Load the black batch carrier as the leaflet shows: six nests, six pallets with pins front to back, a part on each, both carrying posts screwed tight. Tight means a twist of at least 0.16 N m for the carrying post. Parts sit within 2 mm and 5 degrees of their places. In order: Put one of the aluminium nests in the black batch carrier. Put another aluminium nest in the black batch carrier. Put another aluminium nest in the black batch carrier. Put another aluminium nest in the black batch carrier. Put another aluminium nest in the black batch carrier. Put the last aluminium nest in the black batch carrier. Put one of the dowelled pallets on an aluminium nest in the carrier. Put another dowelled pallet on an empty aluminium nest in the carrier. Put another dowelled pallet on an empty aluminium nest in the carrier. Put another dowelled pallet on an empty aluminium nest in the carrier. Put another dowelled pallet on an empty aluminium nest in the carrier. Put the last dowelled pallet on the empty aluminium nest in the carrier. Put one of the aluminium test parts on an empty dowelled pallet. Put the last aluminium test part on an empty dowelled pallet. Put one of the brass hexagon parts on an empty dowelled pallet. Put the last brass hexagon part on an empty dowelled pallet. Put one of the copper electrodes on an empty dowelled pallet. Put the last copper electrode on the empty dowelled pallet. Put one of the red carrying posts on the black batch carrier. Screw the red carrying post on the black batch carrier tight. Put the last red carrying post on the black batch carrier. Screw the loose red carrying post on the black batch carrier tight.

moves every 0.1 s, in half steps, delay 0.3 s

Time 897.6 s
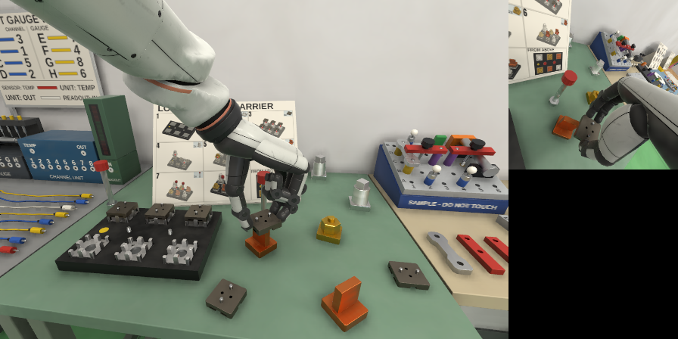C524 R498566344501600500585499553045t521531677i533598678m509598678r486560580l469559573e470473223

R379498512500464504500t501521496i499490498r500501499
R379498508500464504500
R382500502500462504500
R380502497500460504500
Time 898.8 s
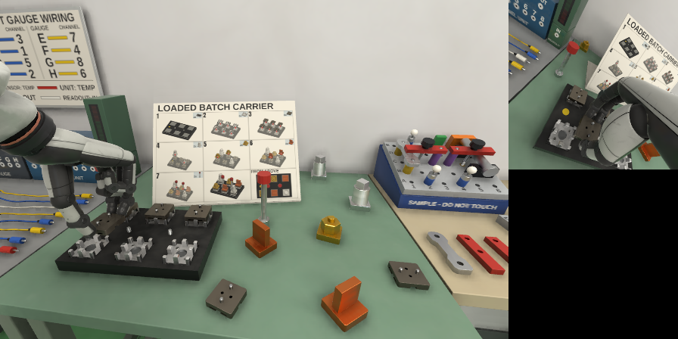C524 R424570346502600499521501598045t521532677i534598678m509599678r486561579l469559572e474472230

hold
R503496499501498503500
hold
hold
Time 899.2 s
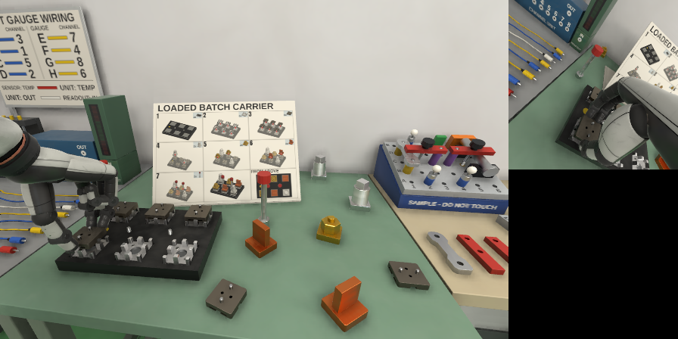C524 R417576345501600499512501599045t521532677i534598678m509599678r486561579l469559572e473472233

hold
hold
hold
R504496500
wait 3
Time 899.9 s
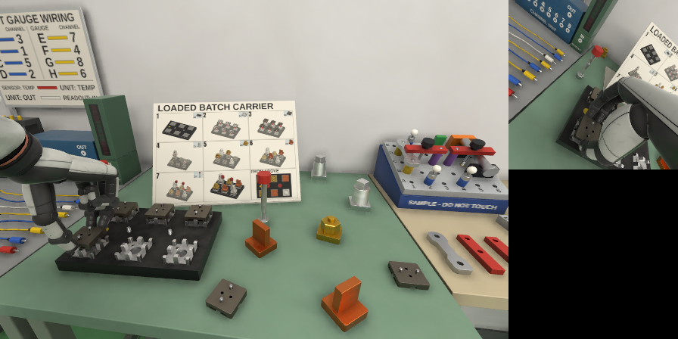C524 R417576345500600499511501599045t521532677i534598678m509599678r486561579l469559572e473472232

R501502498
R501504498
R501504498500502500500
R501504498
R501508498
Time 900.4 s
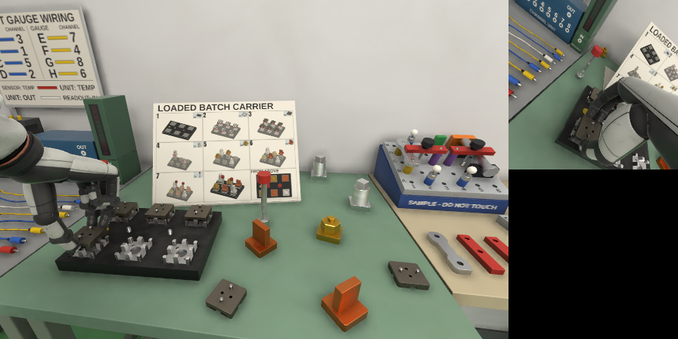C524 R417576345500600499511501599045t521532677i534598678m509599678r486561579l469559572e473472232

R501508498
R501504498
hold
R503500499
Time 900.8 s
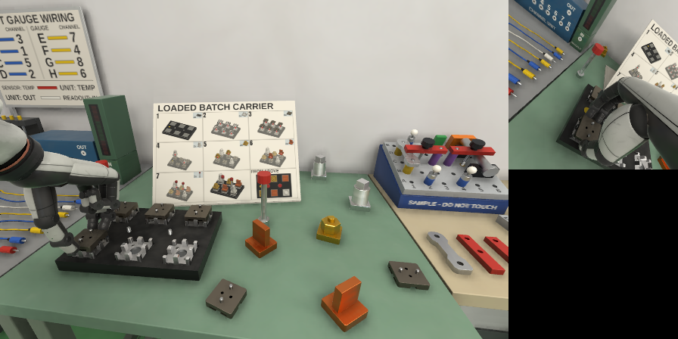C524 R417578345500600499512501599045t521532677i534598678m509599678r486561579l469559572e472472233

hold
R501502498t501515497i499492498m500493498
R501500498t500505499i500497499m500498499
R503498499t500499500i500501500m500501500
R503496499t500499500i500501500m500501500
Rt500498500i500502500m500502500
R501496498t500498500i500502500m500502500
Rt500495500i500506500m500505500r500499502l500499502
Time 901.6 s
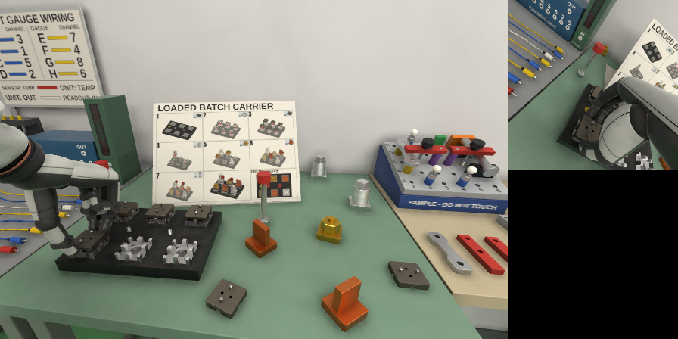C524 R417578345500600499512501599048t520530677i534600678m509600678r486561579l469559572e472472233

Rt501495500i500507500m500506500r500496504l500499504
Rt501497500i500505500r500498508l500498504
Rr500499506l501498508
R502496501r500500504
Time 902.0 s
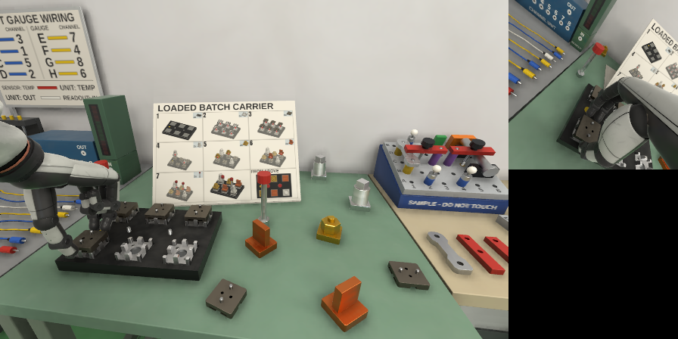C524 R417578344500600499512501599059t520526677i534606678m509605678r486559582l469558574e472472233

R502484501r500500503l500500504
R503468499r500500503l501500502
R508438502r500500503l501500502
R518414505r500500503
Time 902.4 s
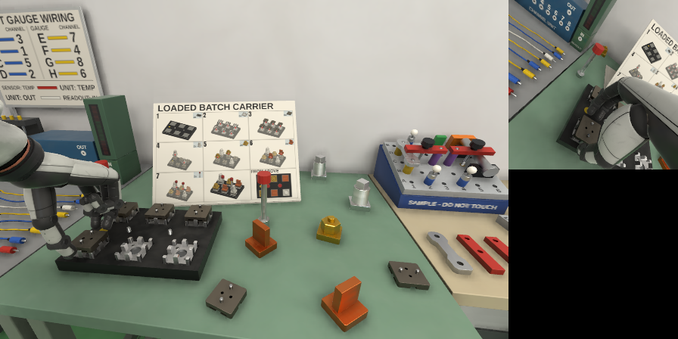C524 R417577345500600499512501599062t521525677i534608678m509608678r486558588l469556582e472472233

R539402513r500500503l500499501
R561404518l500499501
R583418524
R597434527
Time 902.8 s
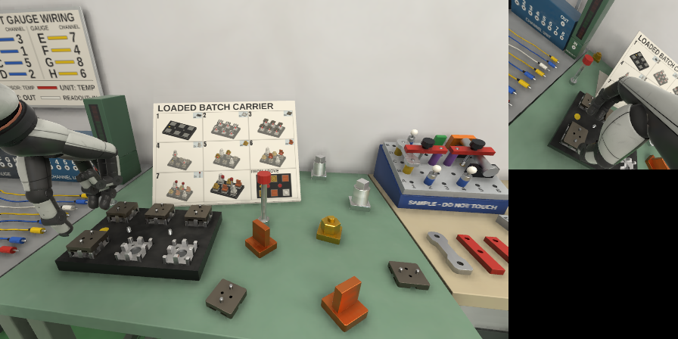C524 R421560346500600500512501599062t521525677i534608678m509608678r486557592l470556584e476473227

R608452528
R613466524
R619478521501502498500
R621484517
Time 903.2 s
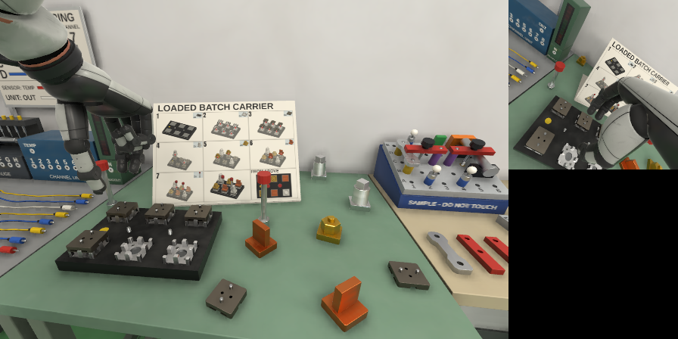C524 R438546351499600499511501599062t521525677i534608678m509608678r486557593l469555585e476474222

R619492512
R621496508502502497500
R623500505
R620500499
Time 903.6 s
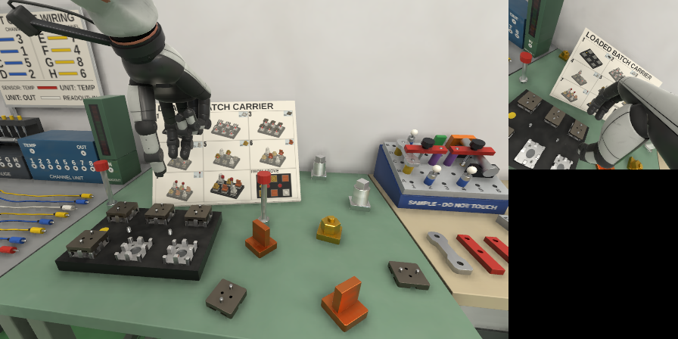C524 R467541356498600499512501599062t521525677i534608678m509608678r486558593l469555585e470474220

R621502492
R620500487
R622500483499502497500
R620500478
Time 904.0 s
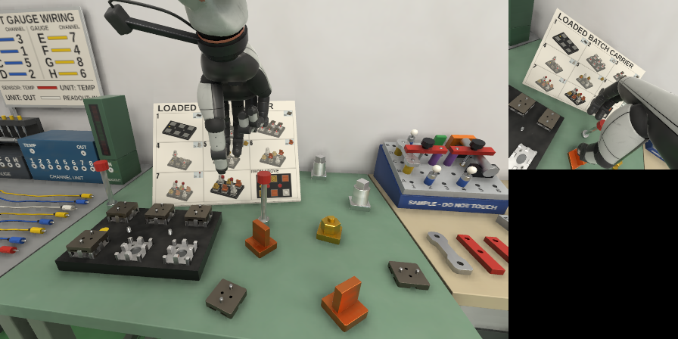C524 R493541356498600500512501599062t521525677i534608678m509608678r486558593l469555585e466473224

R619502472499502497500
R616502469
R616508464499502497500
R611516461
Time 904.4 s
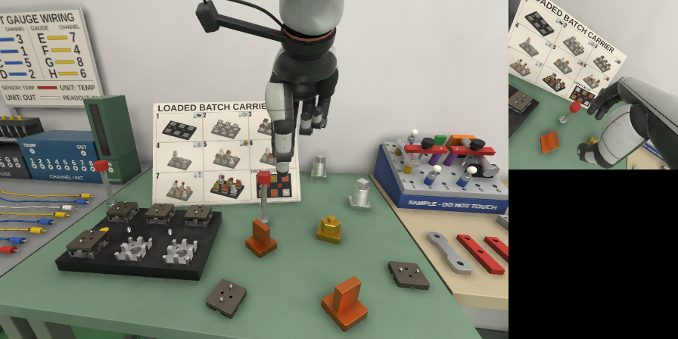C524 R520541352498600500513500599062t521525677i534608678m509608678r486558593l469555585e466472231

R607526457499502497500
R603534455
R596550455
R589566456
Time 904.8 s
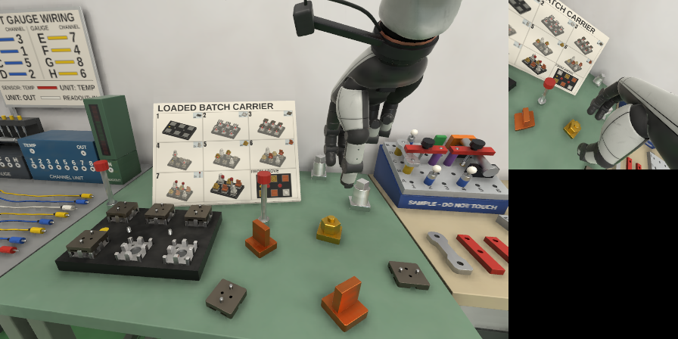C524 R545545343499600500513500599062t521525677i534608678m509608678r486558593l469555585e472472239

R573582460
R554594469499502497500
R536600477
R519594486
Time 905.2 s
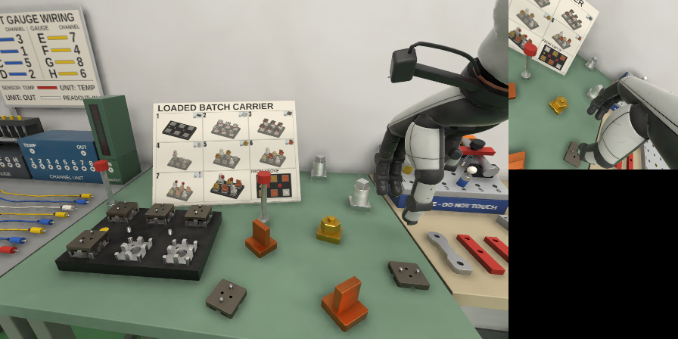C524 R563556335499600500514500599062t521525677i534608678m509608678r486558593l469555585e479473244

R506568494
R499540497
R498516499
R498504499
